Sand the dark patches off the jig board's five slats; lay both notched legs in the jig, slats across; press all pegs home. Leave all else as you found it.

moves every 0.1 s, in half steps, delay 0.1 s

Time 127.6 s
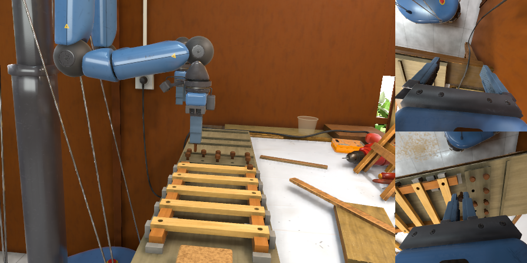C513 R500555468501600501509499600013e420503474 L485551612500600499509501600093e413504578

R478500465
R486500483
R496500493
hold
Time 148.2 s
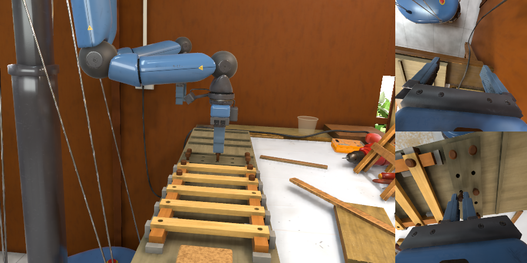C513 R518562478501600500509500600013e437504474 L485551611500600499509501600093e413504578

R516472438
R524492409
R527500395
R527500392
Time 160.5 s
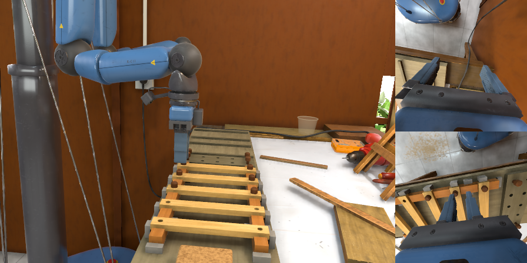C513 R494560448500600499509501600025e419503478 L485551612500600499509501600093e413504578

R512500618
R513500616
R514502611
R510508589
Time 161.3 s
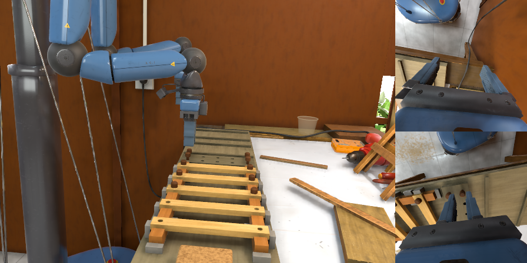C513 R497562489500600499509501600025e419503471 L485551612500600499509501600093e413504578

hold
hold
hold
R501508499
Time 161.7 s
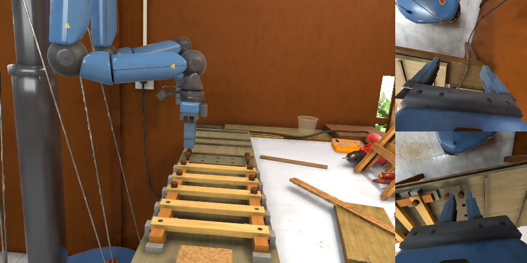C513 R497563489500600500509500600025e420503471 L485551611500600499509501600093e413504578

R501516499
R500516500
R500512500
R500506500
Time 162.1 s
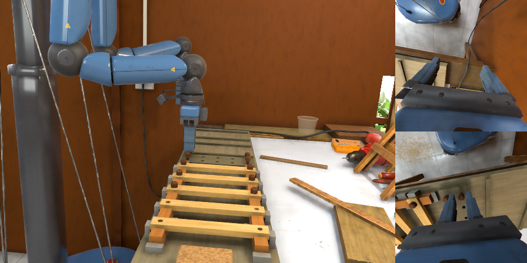C513 R498567489500600500509500600025e420503471 L485551612500600499509501600093e413504578

R500502500
R500500500500502500475
R500500500
hold
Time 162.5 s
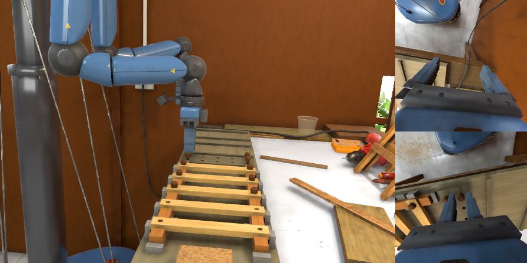C513 R498567489500600500510500600025e420503471 L485551612500600499509501600093e413504578

hold
hold
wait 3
R500472500
R500444497
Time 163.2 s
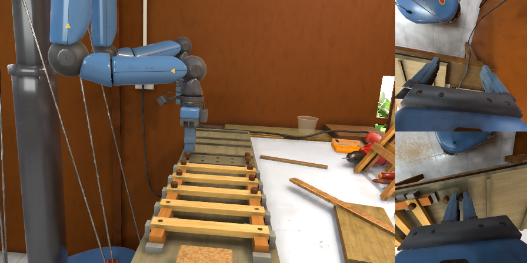C513 R498567489500600500510500600013e420503471 L485551612500600499509501600093e413504578

R505442482
R514456459
R529476429
R538492401
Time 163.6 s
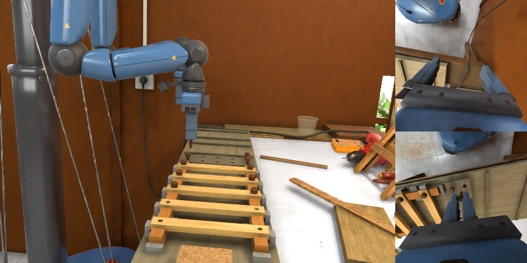C513 R499556484500600501510499600013e420503472 L485551612500600499509501600093e413504578

R542500389
R542502387
R543500388
R543500388
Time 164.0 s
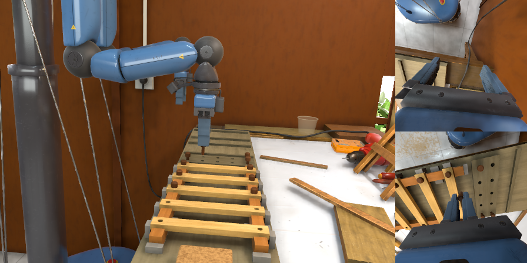C513 R508555461500600501510499600013e429504474 L485551612500600499509501600093e413504578

R542500387
R542500387
R543500388
R543500388
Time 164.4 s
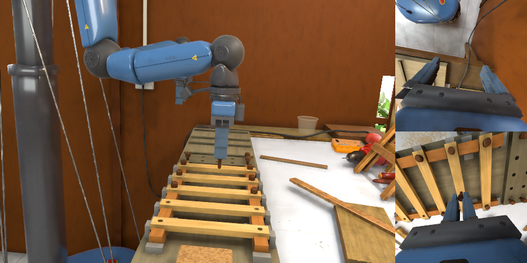C513 R517555437500600501510499600013e444503468 L485551612500600499509501600093e413504578

R544500387497500497500
R543500391
R537498405
R528498424
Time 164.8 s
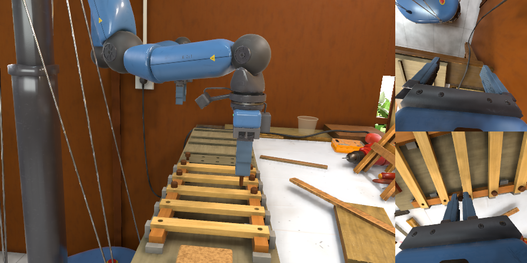C513 R527555412501600501510499600013e459498455 L485551611500600499509501600093e413504578

R518500452
R511500476
R505498490
hold
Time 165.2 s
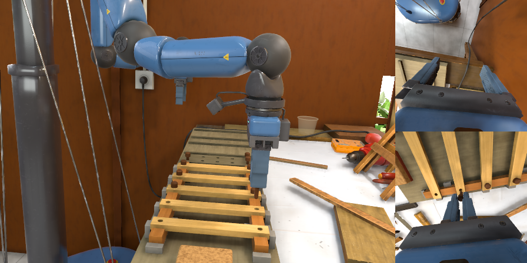C513 R531555400501600500510500600013e466493448 L485551611500600499509501600093e413504578

hold
hold
R500510503501498501500
R500520503
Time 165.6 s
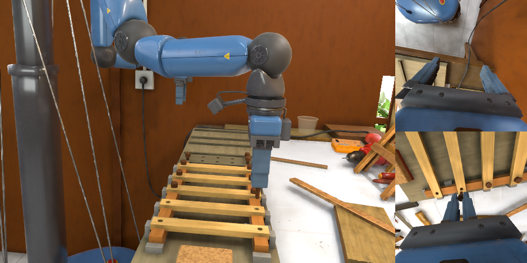C513 R531555400501600500510500600013e467493447 L485551612500600499509501600093e413504578

R501520501
R500516500
R500512500
R500510500
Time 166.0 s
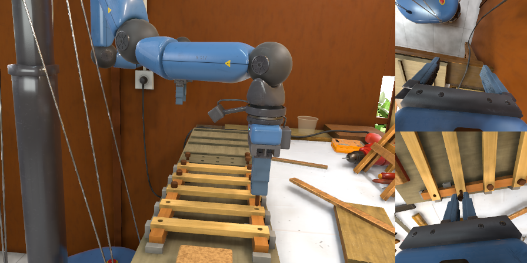C513 R532559400500600500509500600013e467492447 L485551611500600499509501600093e413504578

R500508500
R500506500
R500504500
hold
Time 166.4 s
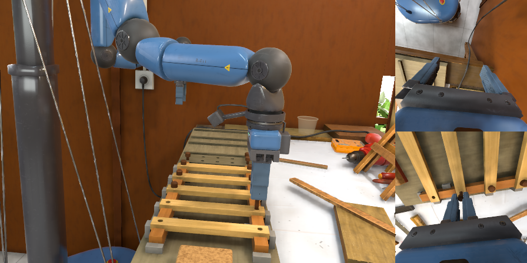C513 R532561400500600500509500600013e467492447 L485551611500600499509501600093e413504578

hold
hold
R499506501
R499512501
R500516500
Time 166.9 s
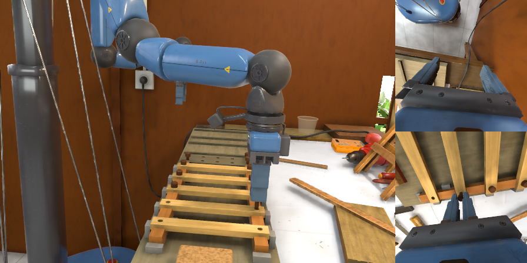C513 R532562400501600500509500600013e467492447 L485551611500600499509501600093e413504578

R500522500
R499530501
R499534501
R499530501
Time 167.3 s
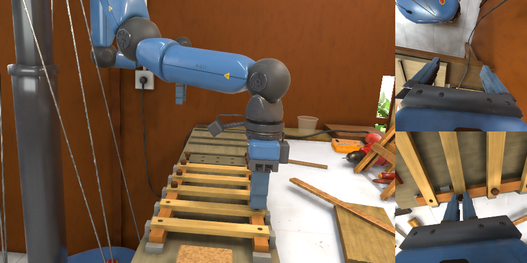C513 R532566400501600500509500600013e468491446 L484551612500600499509501600093e413504578

R497520500501500501512
R497510500
R497500500
hold
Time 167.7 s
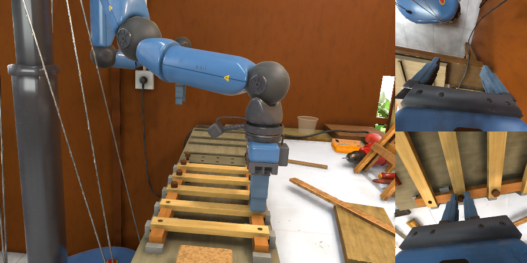C513 R531567400500600501509499600024e469491446 L484551612500600499509501600093e413504578

R500494500
hold
hold
R500498500
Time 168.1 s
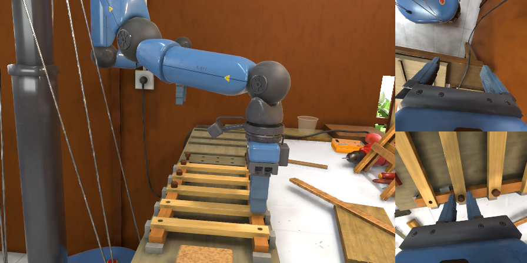C513 R531566400500600501509499600025e468491446 L485551612500600499509501600093e413504578

hold
hold
hold
R500476503
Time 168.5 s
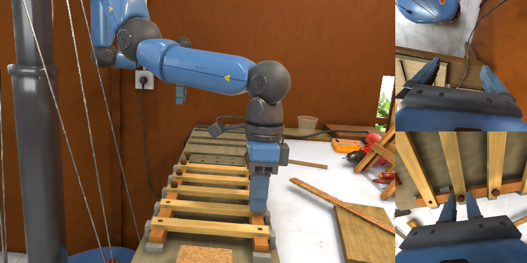C513 R532566400500600501509499600025e468491446 L485551611500600499509501600093e413504578

R500456511
R503466538
R506486571
R510498598
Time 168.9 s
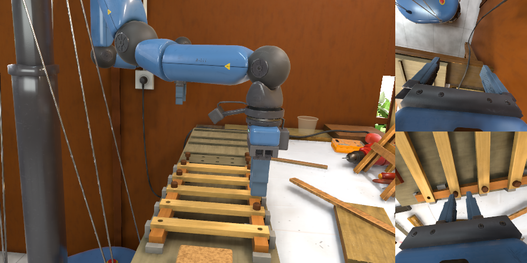C513 R532560406500600500509500600025e466493449 L485551611500600499509501600093e413504578

R511500616
R510500622
R510500622500500500500
R510500622
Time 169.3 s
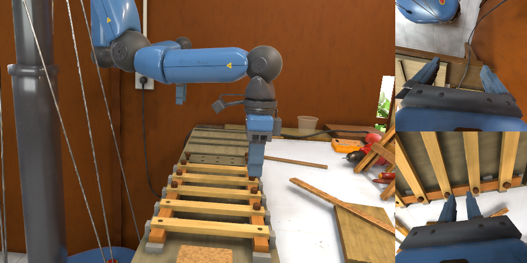C513 R535560431500600500509500600025e461498460 L485551612500600499509501600093e413504578

R510500622
R510502622
R512502621
R512500621
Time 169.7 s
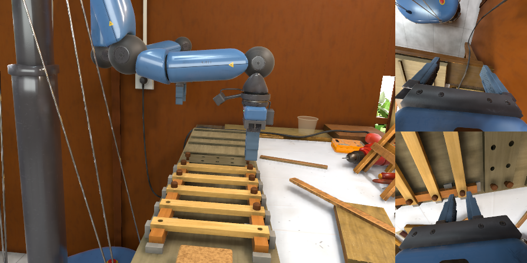C513 R537560459500600500509500600025e458500469 L485551611500600499509501600093e413504578

R512500618
R510506598
R508512570
R505516537
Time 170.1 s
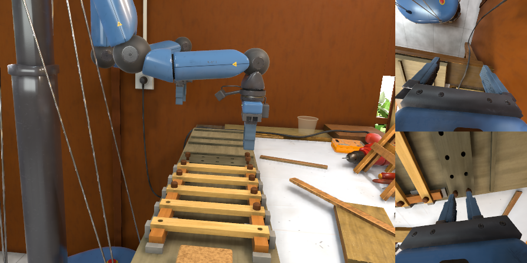C513 R539561482500600499509501600025e459500475 L485551612500600499509501600093e413504578

R501516513
hold
hold
hold
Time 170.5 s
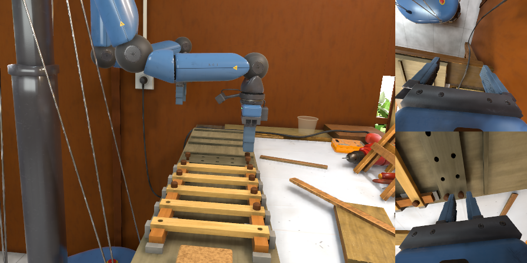C513 R539563485500600500509500600025e460499477 L485551611500600499509501600093e413504578

hold
R500508500
R501516499
R501516499
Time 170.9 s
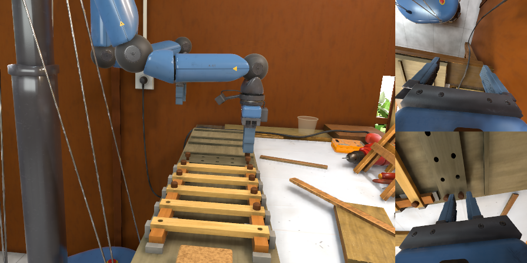C513 R539565485500600500509500600025e460499476 L485551612500600499509501600093e413504578

R501514499
hold
hold
R500500500500500500475
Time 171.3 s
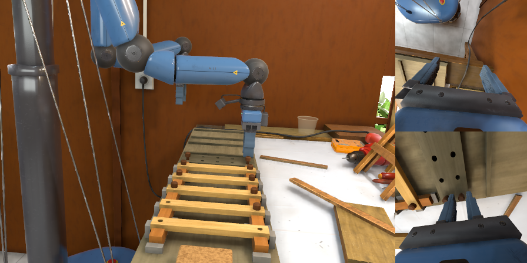C513 R540567485500600500509500600025e460499476 L485551611500600499509501600093e413504578

hold
hold
hold
hold
